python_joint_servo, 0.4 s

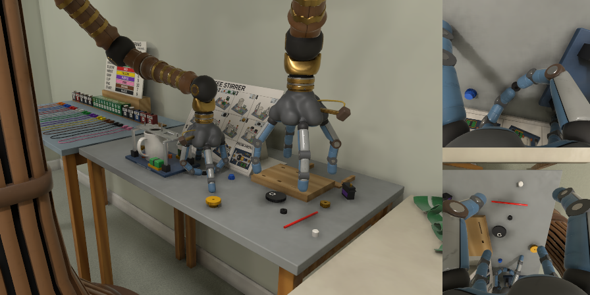R joints 86 97 -136 119 71 -47 -98, 396 -547 148, 0 0 -100, -71 70 0, 155, tips 0 -88 183, 101 0 181, 0 87 182, -103 0 180. L joints 6 44 -98 86 45 -81 55, 441 -172 -1, -1 0 -100, -85 53 0, 14, tips 0 16 161, 138 0 164, 0 -17 161, -140 0 163. Torso joints 523. Base. Camera -281 -1000 452, 66 68 -31, 72 -69 1
right.servo_j([1.505, 1.697, -2.377, 2.069, 1.240, -0.813, -1.717])
right.gripper.move(0.155)
right.move_thumb(0.000, -0.088, 0.183)
right.move_index(0.101, 0.000, 0.181)
right.move_middle(0.000, 0.087, 0.182)
right.move_ring(-0.103, 0.000, 0.180)
left.servo_j([0.104, 0.773, -1.718, 1.498, 0.778, -1.412, 0.965])
left.gripper.move(0.014)
left.move_thumb(0.000, 0.016, 0.161)
left.move_index(0.138, 0.000, 0.164)
left.move_middle(0.000, -0.017, 0.161)
left.move_ring(-0.140, 0.000, 0.163)
torso.move(0.523)
base.move(0.000, 0.000, 0.000)

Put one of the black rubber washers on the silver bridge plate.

right.gripper.move(0.195)
right.move_thumb(0.000, -0.112, 0.178)
right.move_index(0.146, 0.000, 0.158)
right.move_middle(0.000, 0.109, 0.179)
right.move_ring(-0.146, 0.000, 0.158)
left.servo_j([0.103, 0.770, -1.720, 1.490, 0.777, -1.405, 0.963])
left.gripper.move(0.000)
left.move_thumb(0.000, 0.015, 0.161)
left.move_index(0.131, 0.000, 0.169)
left.move_middle(0.000, -0.014, 0.159)
left.move_ring(-0.132, 0.000, 0.169)
